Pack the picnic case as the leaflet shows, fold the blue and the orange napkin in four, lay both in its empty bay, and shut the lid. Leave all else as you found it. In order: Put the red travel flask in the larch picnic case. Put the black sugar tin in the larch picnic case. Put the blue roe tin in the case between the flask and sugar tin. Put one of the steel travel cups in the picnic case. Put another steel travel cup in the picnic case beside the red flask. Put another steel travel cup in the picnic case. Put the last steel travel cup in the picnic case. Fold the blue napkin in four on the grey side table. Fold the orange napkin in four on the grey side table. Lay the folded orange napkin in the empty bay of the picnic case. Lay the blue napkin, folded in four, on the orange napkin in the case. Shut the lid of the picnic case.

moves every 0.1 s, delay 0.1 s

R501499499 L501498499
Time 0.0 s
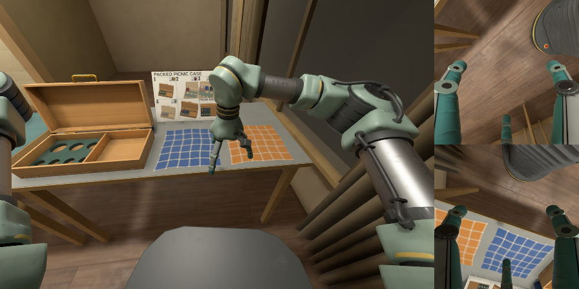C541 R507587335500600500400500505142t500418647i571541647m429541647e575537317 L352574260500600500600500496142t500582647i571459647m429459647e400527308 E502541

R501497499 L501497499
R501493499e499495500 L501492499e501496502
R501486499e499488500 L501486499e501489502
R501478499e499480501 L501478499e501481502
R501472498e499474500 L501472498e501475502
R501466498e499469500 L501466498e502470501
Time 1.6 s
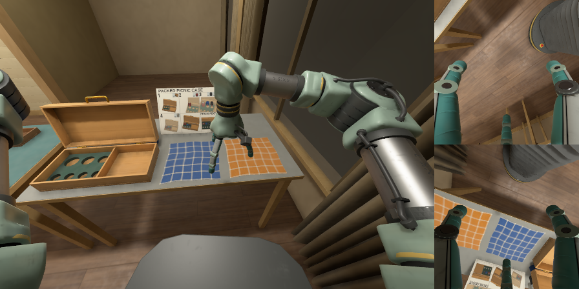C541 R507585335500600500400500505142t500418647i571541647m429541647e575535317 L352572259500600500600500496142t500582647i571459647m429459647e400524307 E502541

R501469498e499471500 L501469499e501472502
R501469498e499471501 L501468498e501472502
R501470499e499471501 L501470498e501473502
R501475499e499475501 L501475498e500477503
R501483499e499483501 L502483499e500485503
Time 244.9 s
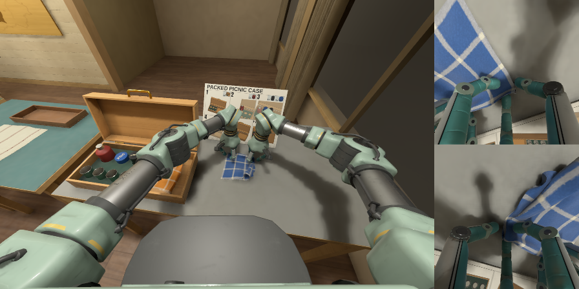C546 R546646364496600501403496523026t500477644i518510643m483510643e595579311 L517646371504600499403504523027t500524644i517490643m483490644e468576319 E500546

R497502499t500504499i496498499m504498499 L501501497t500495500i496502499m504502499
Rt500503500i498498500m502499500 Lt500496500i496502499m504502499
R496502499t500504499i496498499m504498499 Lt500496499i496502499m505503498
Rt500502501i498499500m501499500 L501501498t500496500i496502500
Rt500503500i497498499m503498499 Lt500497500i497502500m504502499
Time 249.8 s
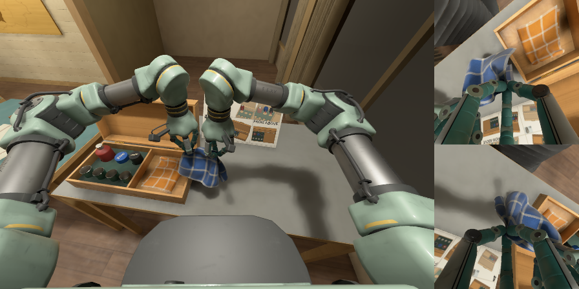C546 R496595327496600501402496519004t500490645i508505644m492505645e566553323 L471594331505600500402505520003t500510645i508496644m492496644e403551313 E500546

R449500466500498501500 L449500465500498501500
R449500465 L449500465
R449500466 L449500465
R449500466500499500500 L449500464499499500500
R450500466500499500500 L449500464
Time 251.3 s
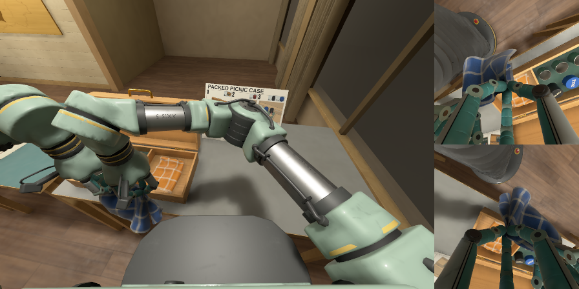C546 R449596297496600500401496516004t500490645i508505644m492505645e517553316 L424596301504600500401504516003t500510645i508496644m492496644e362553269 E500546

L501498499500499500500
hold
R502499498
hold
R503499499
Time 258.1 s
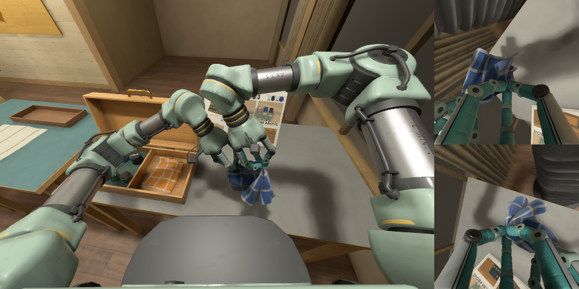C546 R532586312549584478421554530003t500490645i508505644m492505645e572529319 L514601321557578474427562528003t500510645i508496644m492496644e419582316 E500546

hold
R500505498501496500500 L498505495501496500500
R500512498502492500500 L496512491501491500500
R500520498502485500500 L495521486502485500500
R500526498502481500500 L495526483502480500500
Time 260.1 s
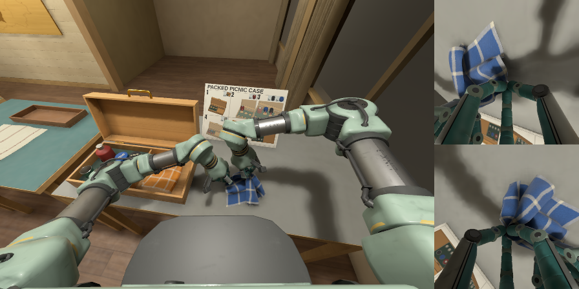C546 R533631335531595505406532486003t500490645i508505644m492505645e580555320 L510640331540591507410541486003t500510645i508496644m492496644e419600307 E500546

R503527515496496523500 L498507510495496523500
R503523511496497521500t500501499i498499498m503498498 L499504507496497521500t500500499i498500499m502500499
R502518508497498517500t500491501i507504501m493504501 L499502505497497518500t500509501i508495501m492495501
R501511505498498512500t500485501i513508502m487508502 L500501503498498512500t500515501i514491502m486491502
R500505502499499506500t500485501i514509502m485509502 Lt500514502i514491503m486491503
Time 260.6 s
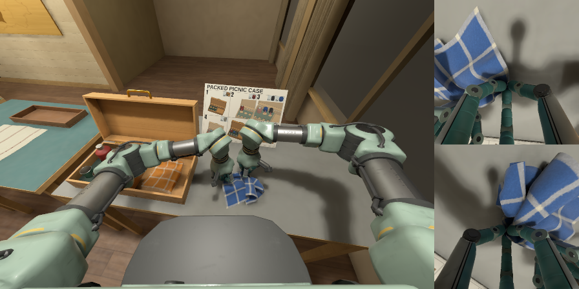C546 R533642341501600500402501480015t500483646i513507645m487507645e595570312 L509643335510599503403511479016t500518646i513493645m487493645e434588317 E500546

Rt500491501i510506502m490506502 L499499500i510494502m490494502
Rm495502500
hold
R499497498t500496500i504502500m497502500 L499497499t500504500i503498500m497498500
R499490498t500490500i509505500m491505500 L500490498t500510500i509495500m491495500
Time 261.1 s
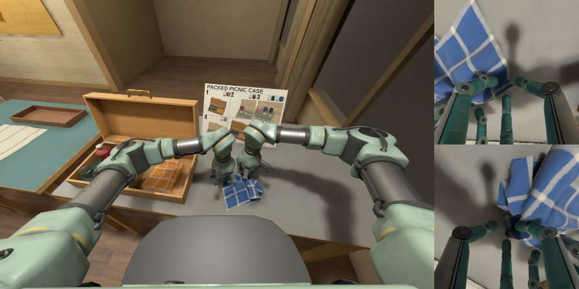C546 R533642341499600500402499479036t500474647i522513647m477513646e597571312 L509643335508600502403509479036t500526647i523487647m477487647e436587317 E500546

R499480498m492505500 L500481498
R499470499 L499470499
R499463499 L499463499
R499459499 L499459499
R499461499 L500461499
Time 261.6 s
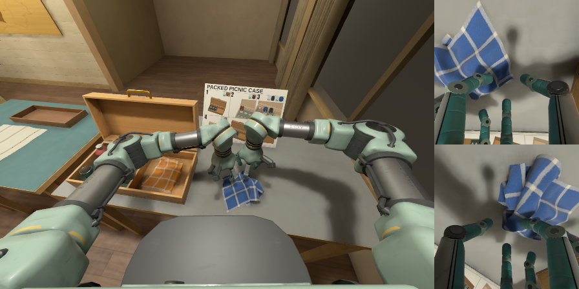C546 R533632341499600500402499479055t500464647i531518647m469518646e597564312 L509633335509600502403509479056t500536647i531482647m469482647e435581319 E500546

R500471499 L499472499
L500484499
hold
hold
L499498499
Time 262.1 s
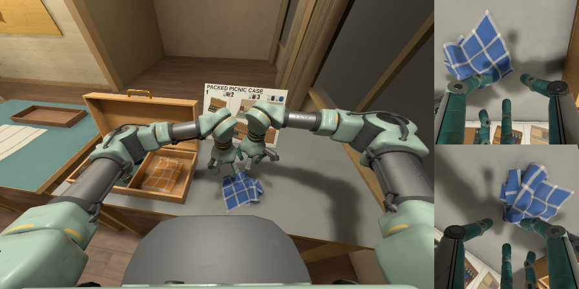C546 R533625341499600500402499479056t500464647i531518647m469518646e598560313 L509626335509600502403509479056t500536647i531482647m469482647e435576321 E500546

hold
hold
hold
R498498499 L498498499
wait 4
R514498494500492500500 L507499489500507501500t500504500i503498500m497498500
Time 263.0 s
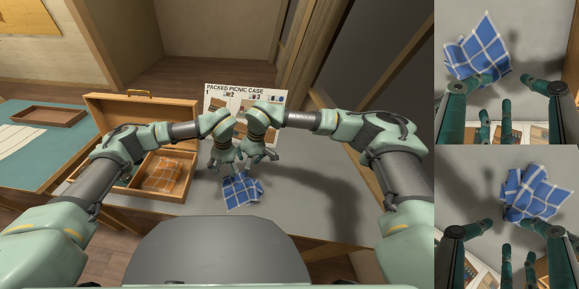C546 R533624341499600500402499479056t500464647i531518647m469518646e597560313 L508626335509600502403509479056t500536647i531482647m469482647e435576321 E500546

R529497490500484500500 L516500478501515502500
R545496485500476500500 L527500466501523503500
R553496482500472500500 L533501459501528503500
R556496479500470500500 L537502457501531504500
R554496479500470500500 L539504459501533504500
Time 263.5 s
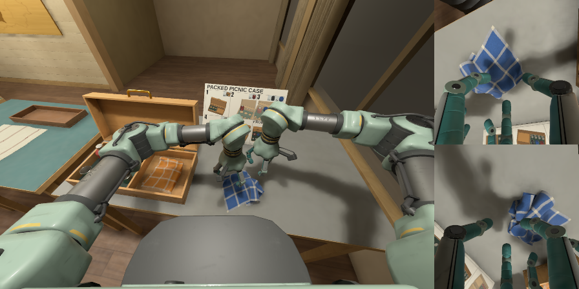C546 R546624337499600500410499455056t500464647i531518647m469518646e607558307 L516626325506600501400506504063t500539647i534480647m466480647e442575322 E500546

R550496478500471500500 L540506464501534504500
R548496477500473499500 L539508469500533503500
R548496475501472499500 L535508474500530503500
R549496473501472499500 L531507480499526502500
R543496475500475499500 L523505485500519502500
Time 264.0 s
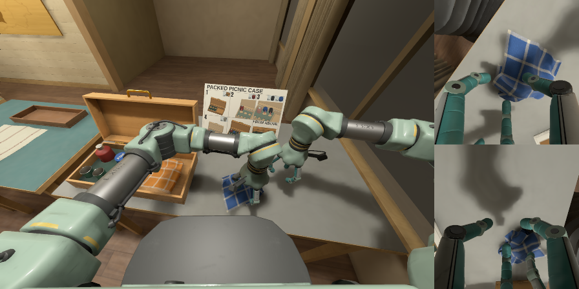C546 R569623327499600500438500422056t500464647i531518647m469518646e626553288 L533630311501600500413500550063t500539647i534480647m466480647e463572321 E500546

R535496479500480499500 L516504490500514501500
R521497487500487500500 L509502494
L503500497500504500500
hold
L499499499
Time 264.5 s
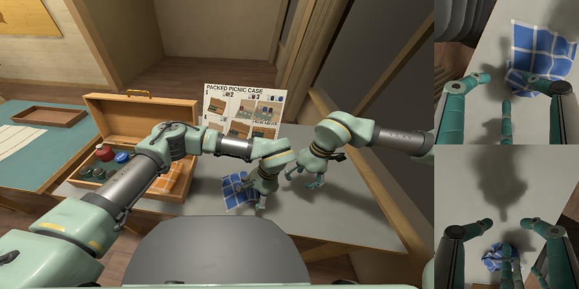C546 R578622322499600500453500411056t500464647i531518647m469518646e632552279 L537631309500600500420500560063t500539647i534480647m466480647e468571320 E500546

hold
hold
hold
L499508498
L499517498
L499526499
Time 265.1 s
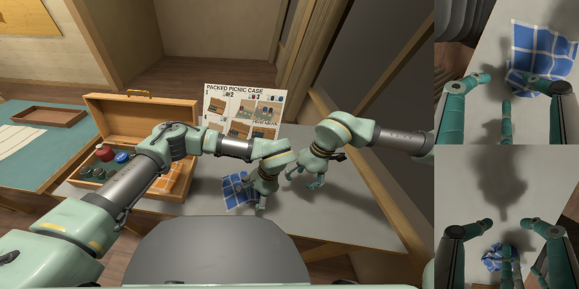C546 R578622322499600500453500412056t500464647i531518647m469518646e632552278 L537633309499600500420500560063t500539647i534480647m466480647e468573319 E500546

L499527499500500499500
L499524499
L499519499
L499511499
hold
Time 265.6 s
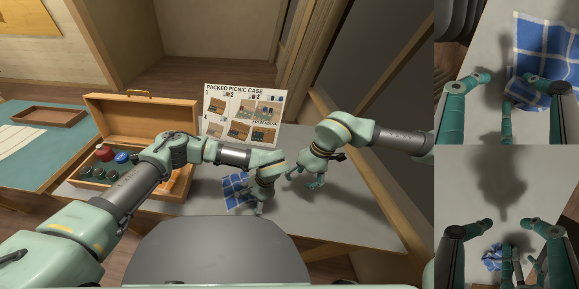C546 R578622322499600500453500412056t500464647i531518647m469518646e632552278 L537642309500600500420500560063t500539647i534480647m466480647e468579318 E500546

hold
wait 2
Lt500497499i497502499m503502499
L499499500t500494499i492505498m508505498
Lt500499500i498501500m502501500
L500499501t500496499i495503499m505503499
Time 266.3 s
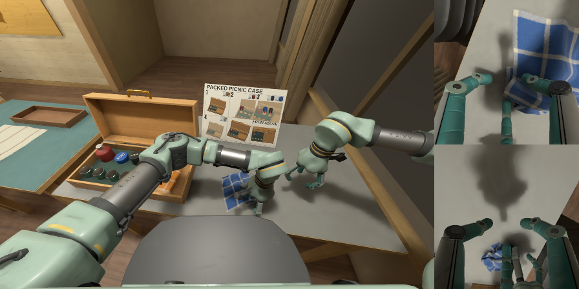C546 R578622322499600500453500412056t500464647i531518647m469518646e632552278 L537643309500600500420500560055t500536646i530482646m470483646e468579318 E500546

Lt500500501i501500501m500500501
L500498501t500496499i496503499m505503499
Lt500499501i499501501m501501501
L499498501t500498500i498501500m502501500
Lt500495499i494503499m505503499
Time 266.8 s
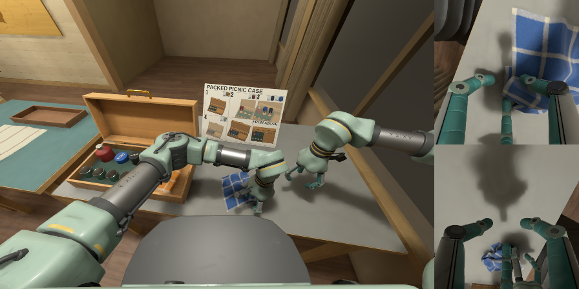C546 R578622322499600500453500412056t500464647i531518647m469518646e632552278 L538643309500600500420500560049t500533646i528484646m473484646e468579318 E500546

L499499501t500496500i497502500m503502500
Lt500496501
L499499501t500500501
Lt500496499i495503499m506503499
L499499501t500492497i489506496m511506496
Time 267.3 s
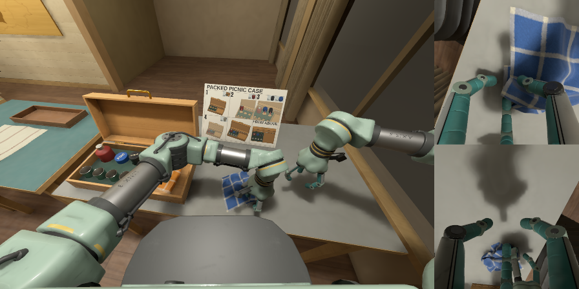C546 R578622322499600500453500412056t500464647i531518647m469518646e632552278 L538643310500600500420500560041t500529647i525486646m476486646e468579318 E500546

Lt500491497i489506496m511506496
Lt500493498i491505497m509505497
L499499500t500496499i495503499
L499499501t500497499i496502499m504502499
Lt500497500i497502500m503502500
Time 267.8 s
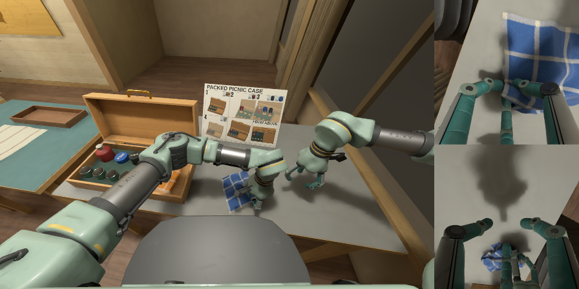C546 R578622322499600500453500412056t500464647i531518647m469518646e632552278 L538643311500600500420500560015t500519643i512493642m489493642e468579318 E500546

L499499501t500497500
Lt500497500i498501500m502501500
L499499501t500497500i497501500m503502500
Lt500497500i497502499m503502499
L500499501t500497500i497502499m503502499
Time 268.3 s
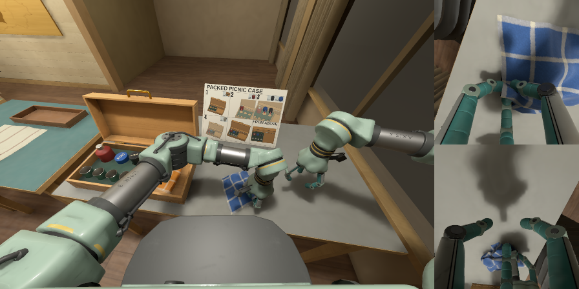C546 R578622322499600500453500412056t500464647i531518647m469518646e632552278 L538643311500600500420500560008t500515643i509495642m492495642e468579318 E500546

Lt500497499i497502499m503502499
L500498501
Lt500498499i497501499m503501499
Lt500498500
L499499500i496501499m503501499
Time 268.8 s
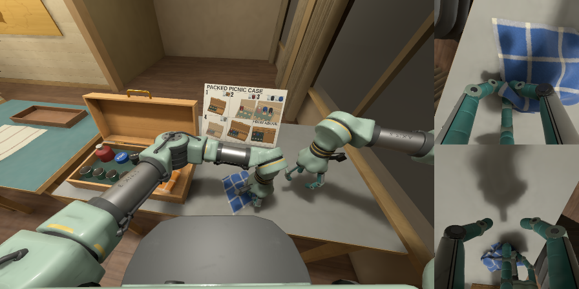C546 R578622322499600500453500412056t500464647i531518647m469518646e632552278 L538643312500600500420500560004t500512643i508496642m493496642e468579318 E500546

L499499501
Lt500498500i496502499m504502499
Lt500497499i496502498
Lm505502498
Lt500496499i495503498
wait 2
Li494503497m506503497
Lt500496498
L499495499
L499489499
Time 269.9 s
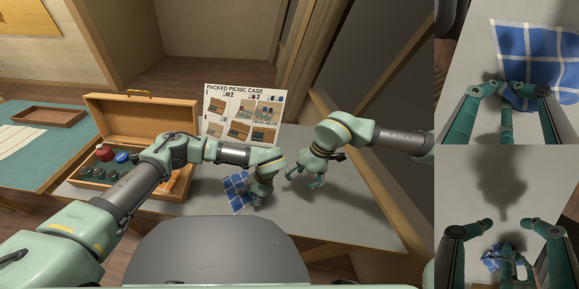C546 R578622322499600500453500412056t500464647i531518647m469518646e632552278 L538643313500600500420500560003t500511644i507496644m493496644e468579318 E500546

L499482500
L498478500500501500500
R494499497 L494476502500506500500
R488500494 L487476505500515500500
R483500493 L480478508500524500500
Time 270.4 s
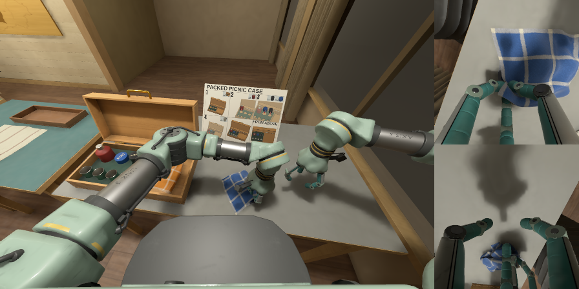C546 R578622322499600500453500412056t500464647i531518647m469518646e632552278 L537637313500600500421500561003t500511644i507496644m493496644e467575319 E500546

R482500493 L475481510500531500500
R482500493 L472484512500534500500
R481501492 L471486514500536500500
R479501491 L471487516500536500500
R476501489 L471489518500536500500
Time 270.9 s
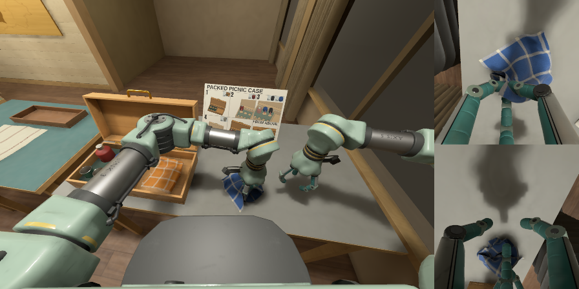C546 R571623319500600500453500412056t500464647i531518647m469518646e630553283 L527630318500600500455500589003t500511644i507496644m493496644e456564323 E500546

R473501489 L471490520500536500500
R470502488e484501522 L471493521500536500500
R473502489 L471493524500536500500i494503497e475487502
R479501491e486500516 L470495526500536500500
R486501493 L470496528500536500500
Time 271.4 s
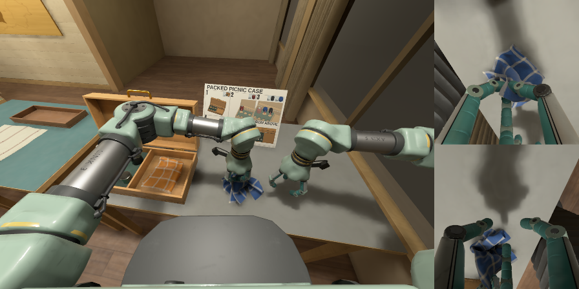C546 R560624315500600500453500412056t500464647i531518647m469518646e625554290 L516626327500600500504500600002t500511644i507496644m493496644e446557324 E500546

R491499495 L470495529500536500500
R493499497500500500500 L472497527500533500500
R495500497 L475498523501529500500
R496499498 L482498517501522500500
hold
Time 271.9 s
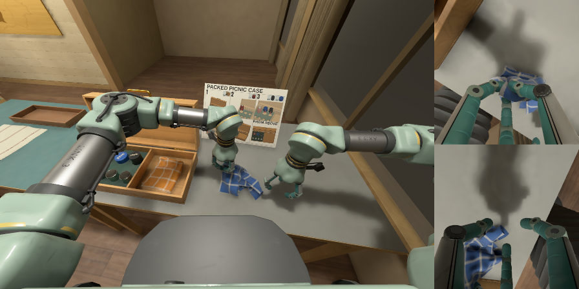C546 R557624314500600500453500412056t500464647i531518647m469518646e623554292 L507626337500600499544501590002t500511644i507496644m493496644e439552324 E500546

L495498503500506500500
hold
hold
L499499499
L499498498
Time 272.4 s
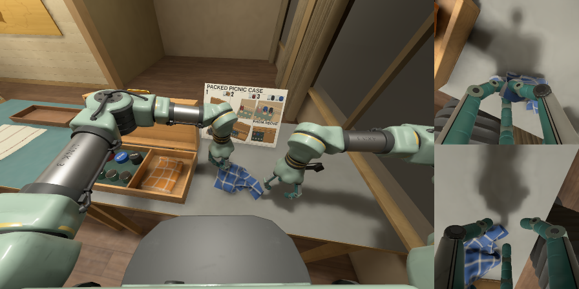C546 R557624314500600500453500412056t500464647i531518647m469518646e623554292 L504625340500600500554500584002t500511644i507496644m493496644e437551324 E500546

L496491494500498500500
L493482489500496500500
L490472484500494500500
L487465480500492500500
L486463476500491500500
L485462473500490500500
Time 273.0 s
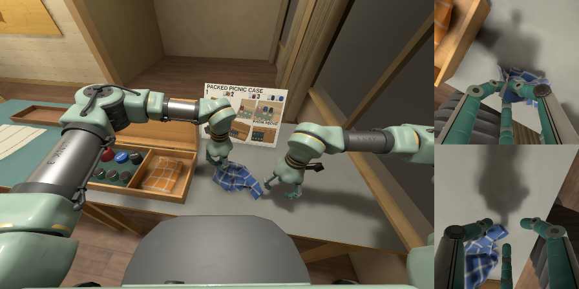C546 R557624314500600500453500412056t500464647i531518647m469518646e623554292 L502619336500600500550500587002t500511644i507496644m493496644e434547323 E500546

L485465470500489500500
L485467468500489500500
L485470465500488500500
L485473462499488500500
L486475460499487500500
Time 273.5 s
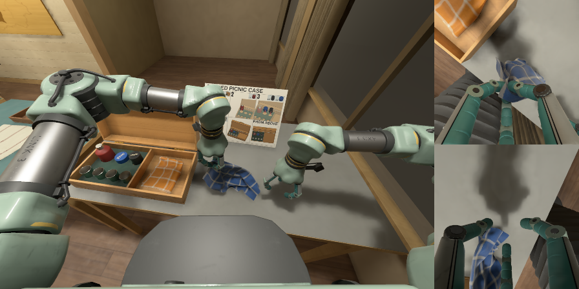C546 R557624314500600500453500412056t500464647i531518647m469518646e623554292 L496605324500600500536500593002t500511644i507496644m493496644e426539321 E500546

L486478460499487500500
L488481464500488500500
L490484470500490500500
L493489481
L496494490
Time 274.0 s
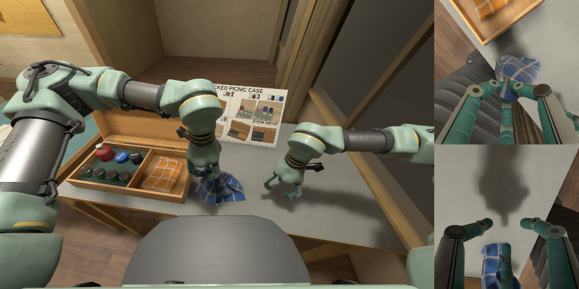C546 R557624314500600500453500412056t500464647i531518647m469518646e623554292 L491597310500600500520500598002t500511644i507496644m493496644e422535319 E500546

hold
L499499498
hold
hold
hold
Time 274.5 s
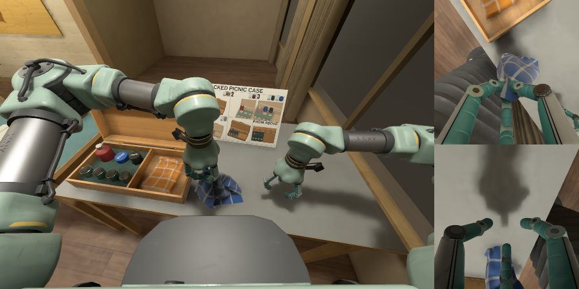C546 R557624314500600500453500412056t500464647i531518647m469518646e623554292 L490595308500600500517500599002t500511644i507496644m493496644e421534319 E500546

hold
hold
R501498502500499500500 L503487502500496500500
R504498505500498500500 L506474505500492500500
R510497512500496500500 L511459510500486500500
R517496519500494500500 L513451513500483500500
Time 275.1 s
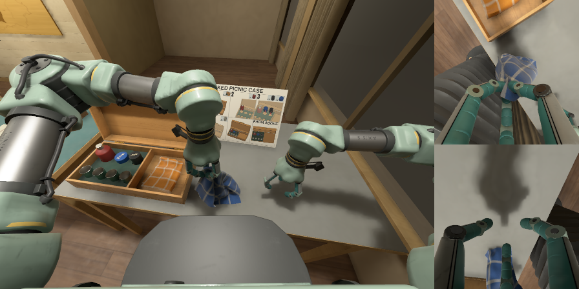C546 R558624315500600500455500411056t500464647i531518647m469518646e624553292 L492590309500600500510500599002t500511644i507496644m493496644e423530318 E500546

R523495529500491500500 L517451518500480500500
R527494538500489500500 L519457523500478500500
R525495541500488499500 L521468529500476500500
R521496539500488499500 L522477533500475500500
R514496529501491499500 L523486536500475500500
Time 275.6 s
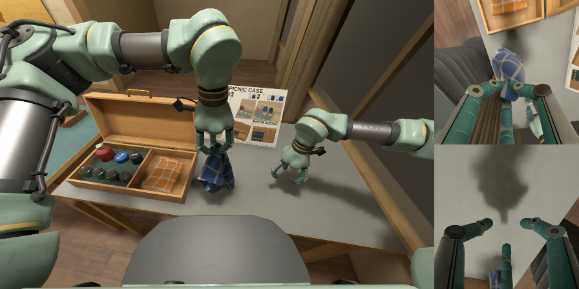C546 R568623329500600499468499405056t500464647i531518647m469518646e625551290 L500574319500600499480501598002t500511644i507496644m493496644e430521317 E500546

R508497519501494500500 L523489537501475500500
R504497510501496500500 L524492538501475500500
R502498507 L524492538501476500500
R501498506500497500500 L524493538501476499500
R502498507 L523493538501476499500
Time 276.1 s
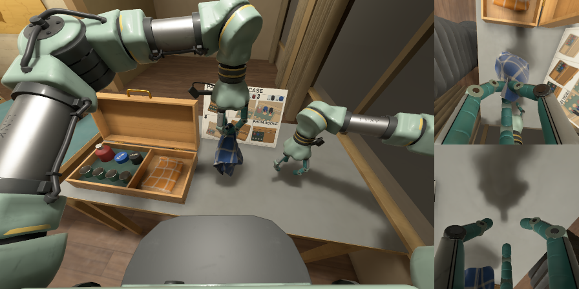C546 R571622335500600500474500403056t500464647i531518647m469518646e624550291 L510571335500600499448501586002t500511644i507496644m493496644e442519317 E500546

R504498512500496500500 L523494538501475499500
R505497518500495500500 L523496536501475500500
R507497528501493500500 L522505528501478500500
R506497535501492500500 L520516517501481500500
R503497533 L514527503500488500500
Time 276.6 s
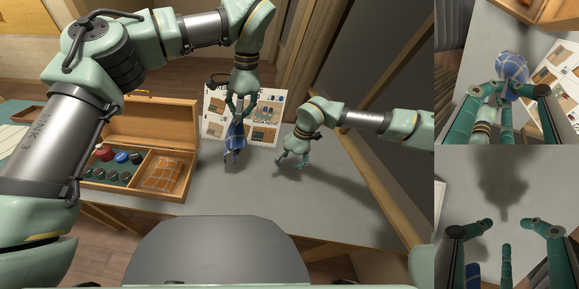C546 R573622344499600500482500402056t500464647i531518647m469518646e621550294 L519571348500600500424500565002t500511644i507496644m493496644e456521317 E500546

R498498527500496499500 L508534491500493500500e504530510
R492498523 L503536480e495531511
R487498521 L500536472e489529510
R486498519 L498534466
R485498515 L497532461
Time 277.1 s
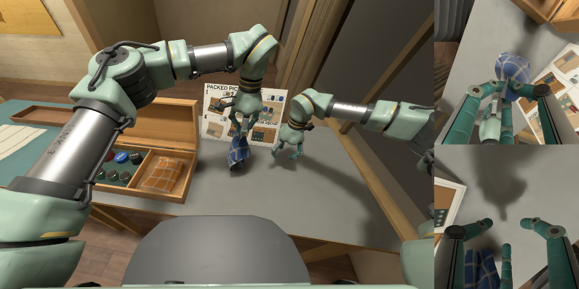C546 R571622354500600499485499401056t500464647i531518647m469518646e614549300 L522586341500600500420500560002t500511644i507496644m493496644e455531320 E500546

R485499512 L497531459
R482499512 L496530458
R474500514 L495531458
R466500516 L494533459
R463500514 L494534461
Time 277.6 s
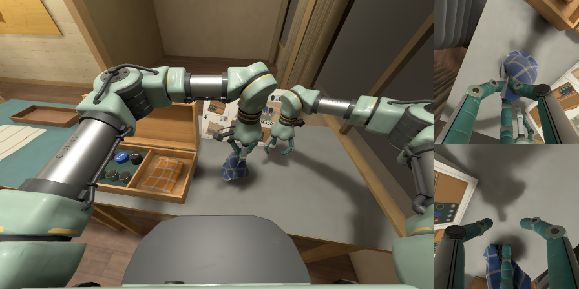C546 R564622360500600499485499401056t500464647i531518647m469518646e609550305 L521597327500600500420500560002t500511644i507496644m493496644e451539322 E500546

R464500512 L493535462
R462501510 L494535462
R459501510 L494535463
R454502509 L495534464
R453502508 L494533467
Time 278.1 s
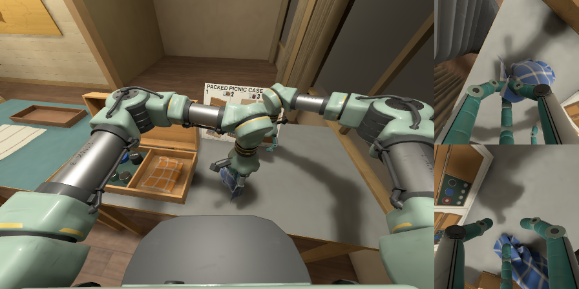C546 R549623365500600499485499401056t500464647i531518647m469518646e597551313 L519612312500600500420500560002t500511644i507496644m493496644e450550324 E500546

R456502506 L495530471
R462502505 L495525475
R475501503 L497516483
R486500501 L498508490
hold
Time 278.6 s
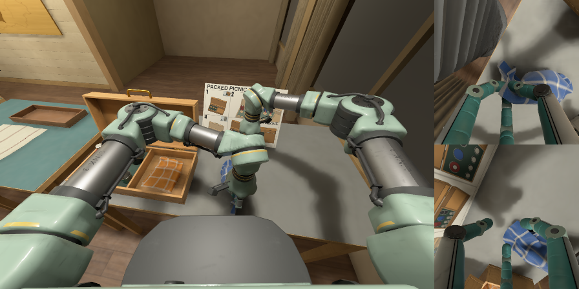C546 R534624368501600499485499401056t500464647i531518647m469518646e584552319 L517623302500600500420500560002t500511644i507496644m493496644e451559323 E500546

hold
hold
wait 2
R491506492500501500500t500504500i497498500m503498500
R482514486t500504499i496498499m504498499
R473522479500502501500t500503500i497499500m502499500
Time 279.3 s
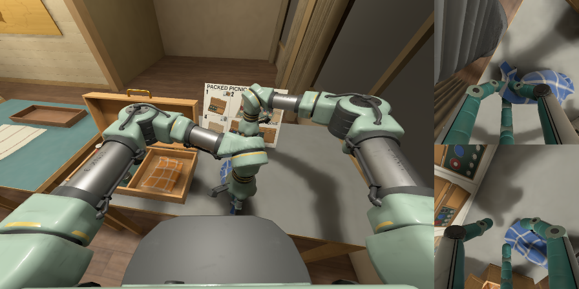C546 R533625367500600500485500401053t500466647i530517647m470517646e583554319 L517623302500600500420500560002t500511644i507496644m493496644e451560323 E500546

R470525478501502501500t500503499i497498499m503498499
R474528481501502500500t500506498i493496498m507496498
R481531485t500501500i499499500m501499500
R488532490500501500500t500498501i502501501m499501501
R494531495
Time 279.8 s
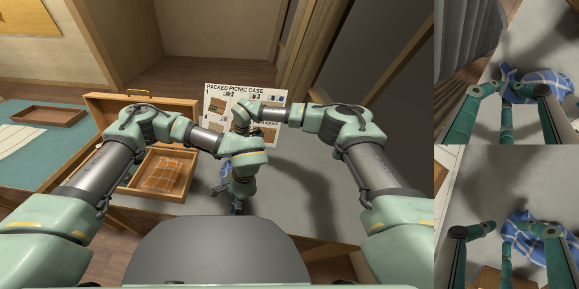C546 R524635361500600500482500402041t500471645i524514645m476514645e579560320 L517623302500600500420500560002t500511644i507496644m493496644e451560324 E500546

R498527497
R500523499
R500515498
hold
hold
